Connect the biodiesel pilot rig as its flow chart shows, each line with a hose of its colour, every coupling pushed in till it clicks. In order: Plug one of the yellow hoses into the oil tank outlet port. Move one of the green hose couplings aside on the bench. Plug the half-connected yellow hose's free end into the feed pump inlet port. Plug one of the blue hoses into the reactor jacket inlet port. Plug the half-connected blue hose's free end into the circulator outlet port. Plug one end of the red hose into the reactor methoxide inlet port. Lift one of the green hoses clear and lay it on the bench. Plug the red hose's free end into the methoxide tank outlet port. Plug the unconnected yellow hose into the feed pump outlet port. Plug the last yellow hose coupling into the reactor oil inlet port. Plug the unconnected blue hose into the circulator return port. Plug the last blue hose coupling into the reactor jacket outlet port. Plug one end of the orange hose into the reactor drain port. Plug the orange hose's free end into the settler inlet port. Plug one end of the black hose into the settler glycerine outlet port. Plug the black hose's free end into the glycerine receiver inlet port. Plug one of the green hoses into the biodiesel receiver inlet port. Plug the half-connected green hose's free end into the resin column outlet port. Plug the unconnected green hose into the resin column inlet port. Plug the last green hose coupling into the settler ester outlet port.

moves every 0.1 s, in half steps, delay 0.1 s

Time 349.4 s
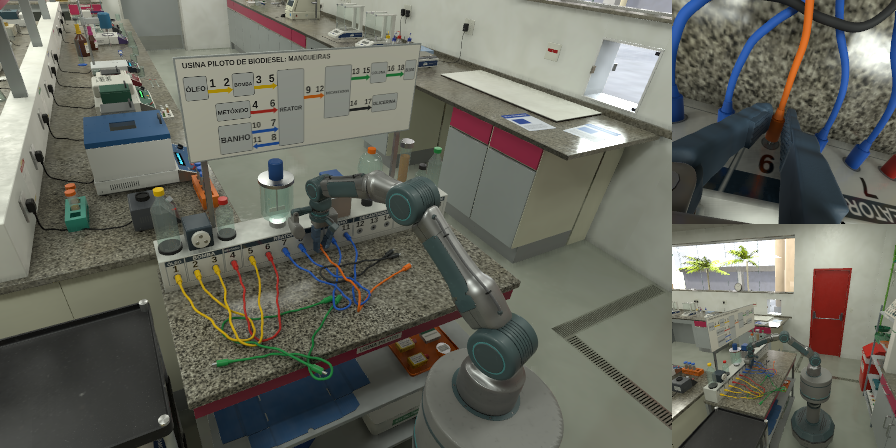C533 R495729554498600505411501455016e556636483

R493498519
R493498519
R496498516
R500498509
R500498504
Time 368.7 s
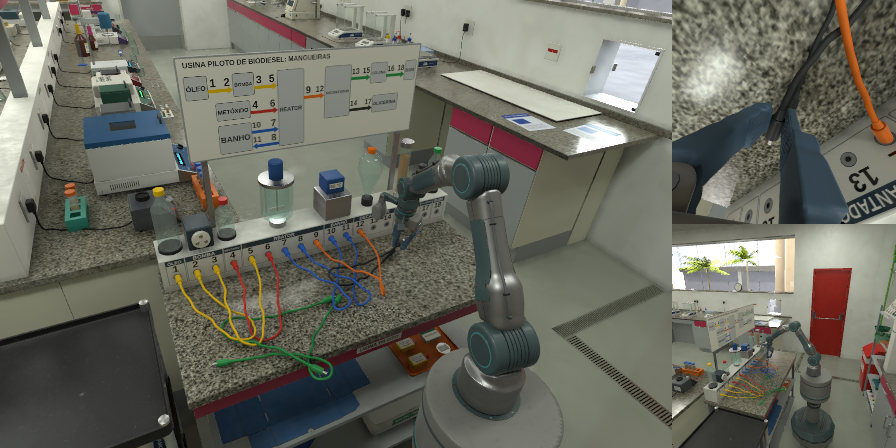C533 R566729565494599511413489548016e592616480

R503488525500430489500
R502488524502430489500
R498492532501436492500
R493498538502442494500
R490504545501452496500
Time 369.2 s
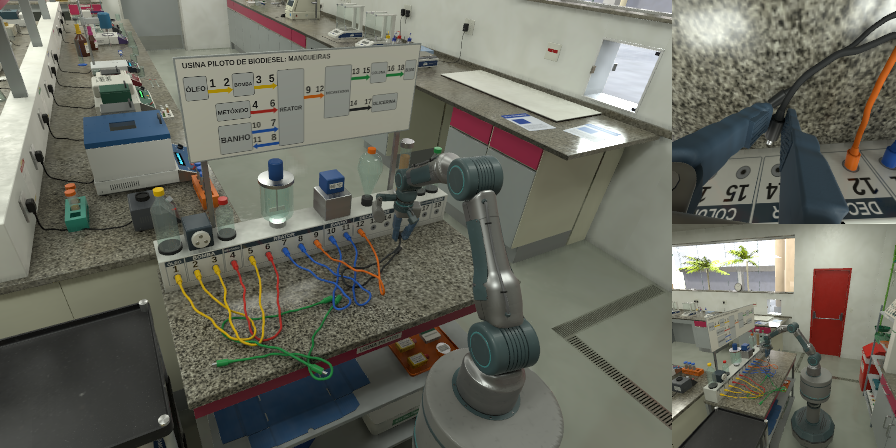C533 R566727572497600508401498488016e591620485

R487506546502460498500
R487508540503472499500
R491506529502480501500
R493502515
hold
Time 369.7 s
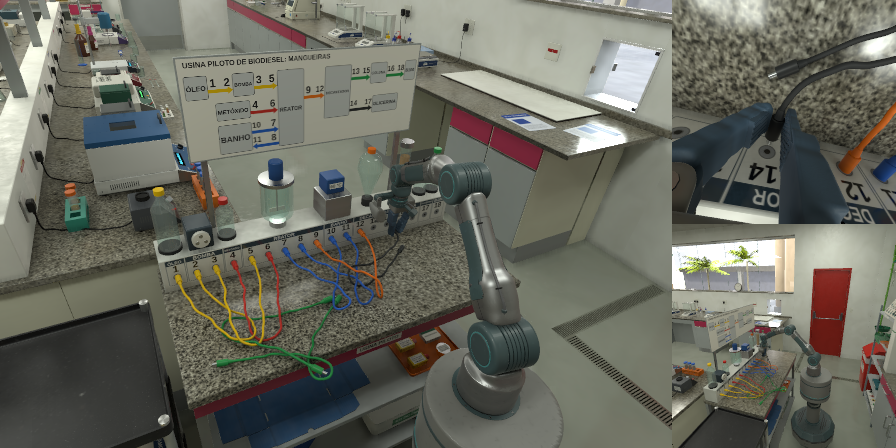C533 R563729583496600507410500457016e589628493

hold
hold
hold
R501496498501498498500
hold
R501498498
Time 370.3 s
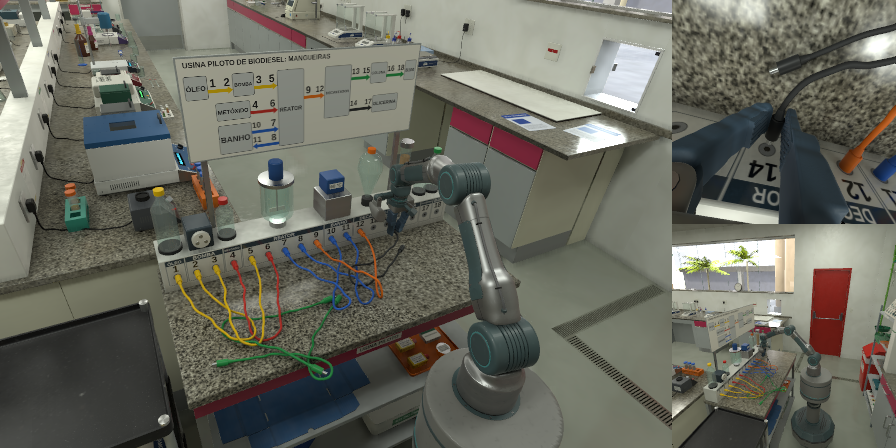C533 R563729583496600508410500456016e589628494

R501500503502498501500
R500500509502496501500
R497498510
R495498509
R494496511
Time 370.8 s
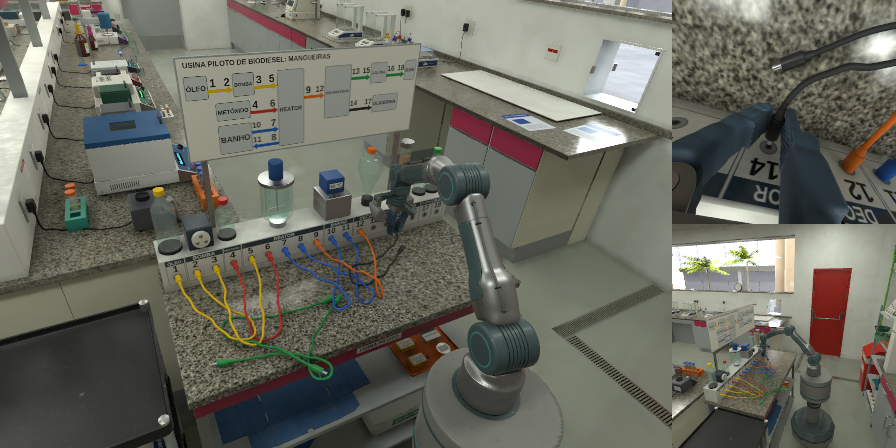C533 R563730585496600509411500454016e589629495

R494496511
R494498512
R493498517502500501500
R493498519
R493498519
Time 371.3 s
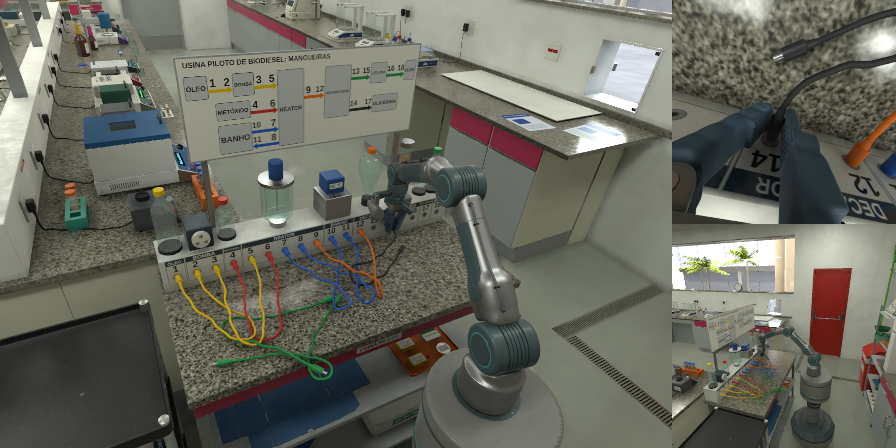C533 R561730588496600508411500454016e588632497

R493498519
R492498516
R496498507
R498496504
hold
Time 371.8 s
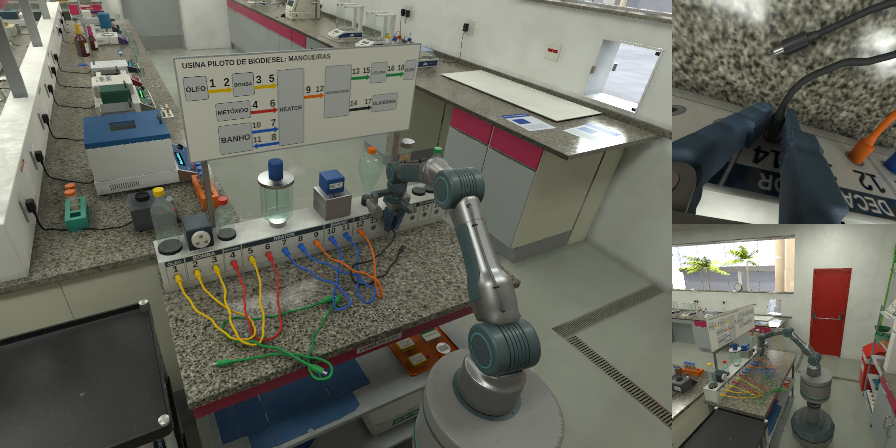C533 R560730589496600508411500455016e587634498

R499496502
R498496504502498501500
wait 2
R499496502502500501510
R500496500
R498496499
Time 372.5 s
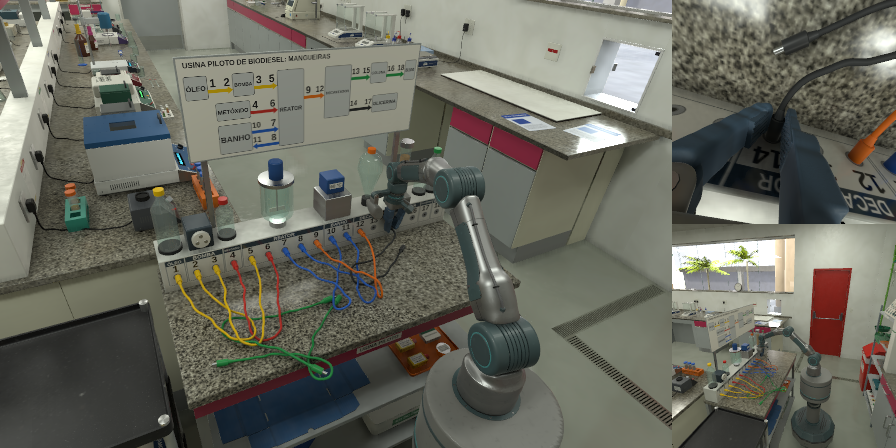C533 R560730589495600508411500455016e588633498

R497496496
hold
hold
hold
hold
hold
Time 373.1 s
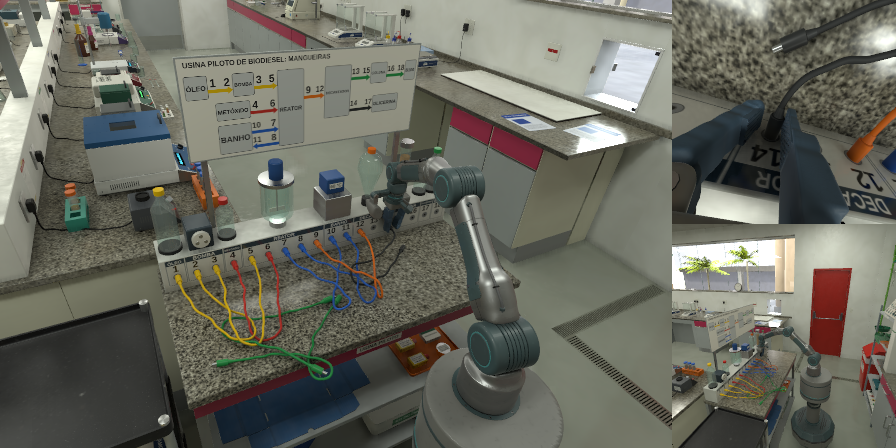C533 R560730589495599509411500454026e588632497

R502498496
hold
R500498496
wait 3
R504480493
R506460485500502500500
R512450477499508502500
R514454473498518504500
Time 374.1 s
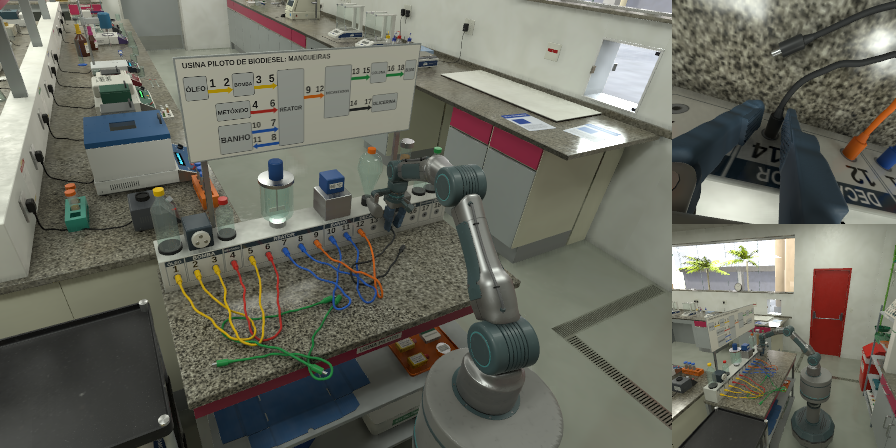C533 R560726587495599509411500455026e588630495

R520470469496532504500
R523484469495544506500
R527496467495550509500
R527498468495550509500
R524500470497546508500
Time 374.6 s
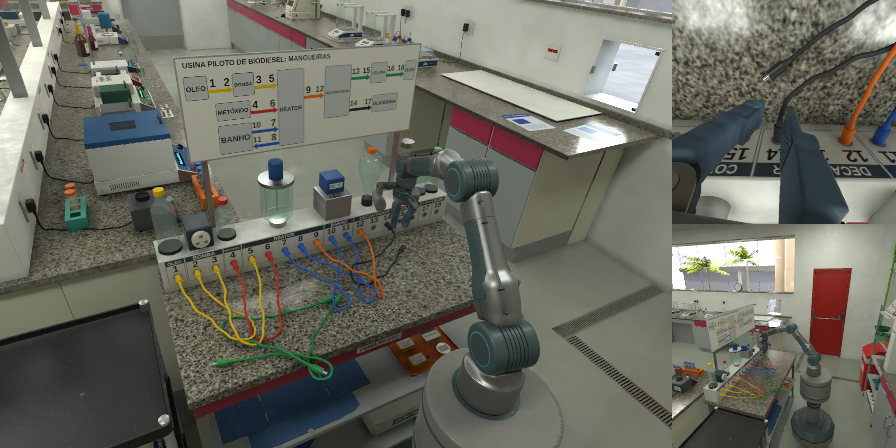C533 R566720580493599508402494483026e592623489

R520500472499542508500
R520500474500542508500
R522498474499544508500
R519498477499540508500
R516498480502534508500
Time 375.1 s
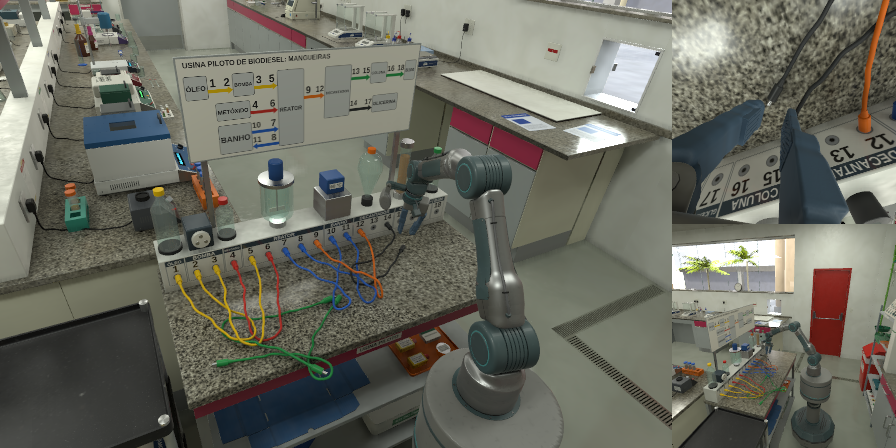C533 R571721573488599510404486524026e596617483

R512498484502526506500
R510498488501516502500
R506500493500508500500
hold
hold
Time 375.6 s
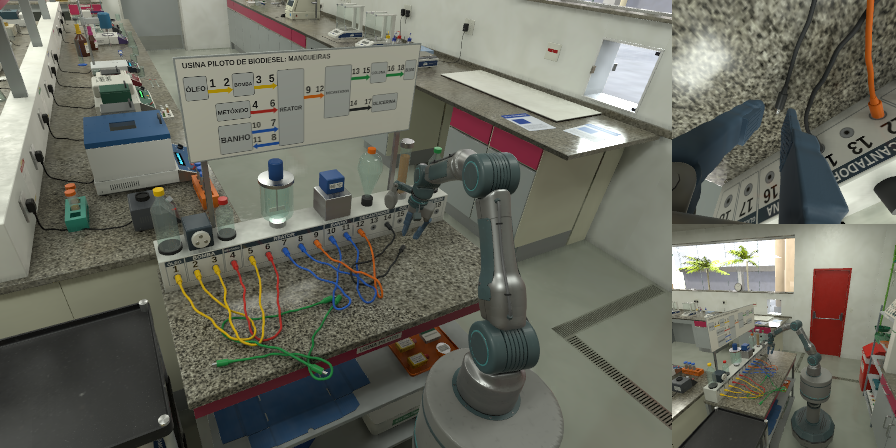C533 R574721570487598513411482543026e598614479

R499496498
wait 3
R490512498
R482530500
R475546498499500503500
R477550498
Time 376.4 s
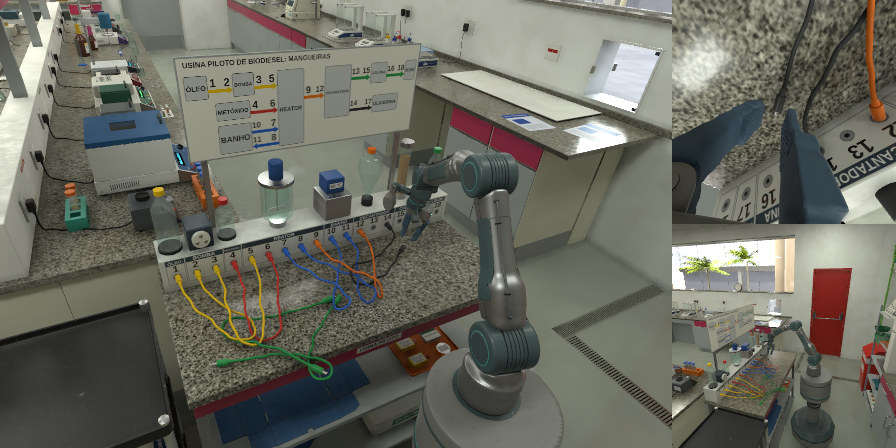C533 R572724570487598513411482543026e597615480

R481548498
R486544498
R493538499
R499532498
R501524497
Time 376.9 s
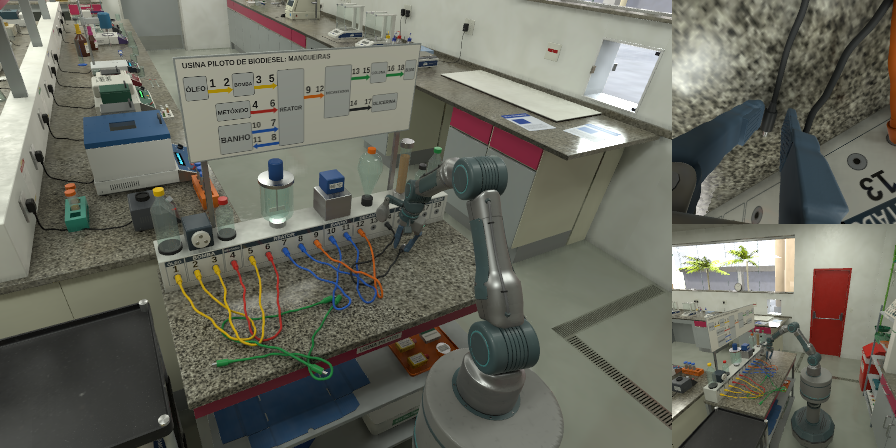C533 R568736571486598513412482543026e595620486

R501516497
hold
hold
R499500498
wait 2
R499500498500500500474
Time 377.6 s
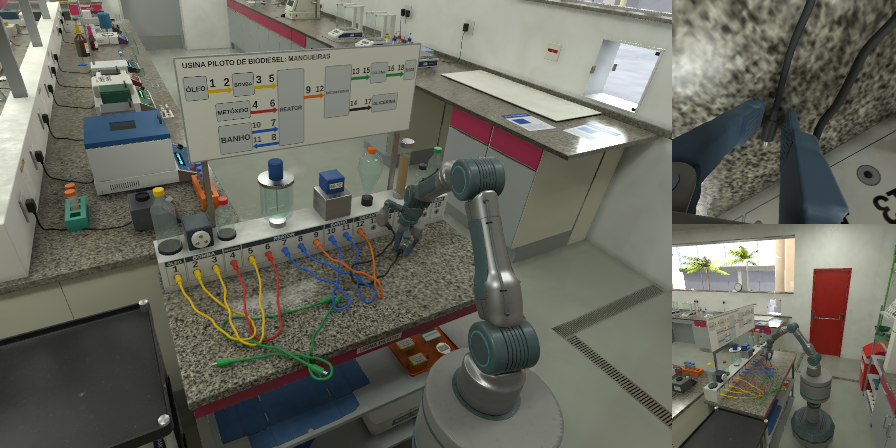C533 R568740571486598513412482543026e594621487

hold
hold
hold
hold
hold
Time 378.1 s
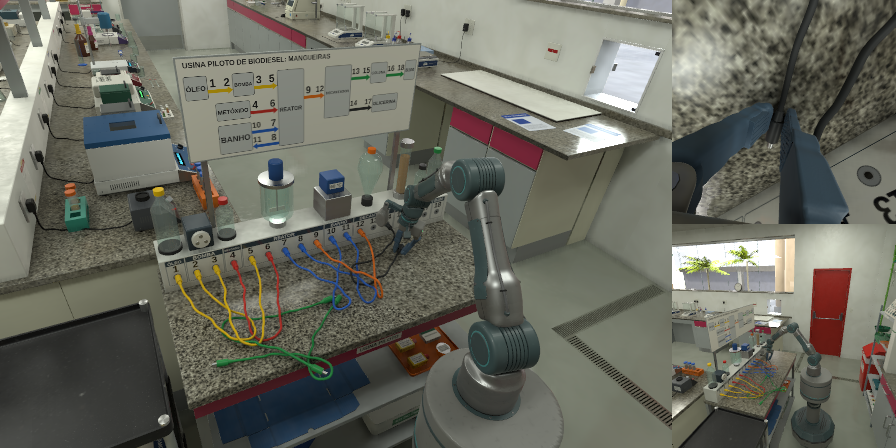C533 R568740571486598512411482543016e594621488

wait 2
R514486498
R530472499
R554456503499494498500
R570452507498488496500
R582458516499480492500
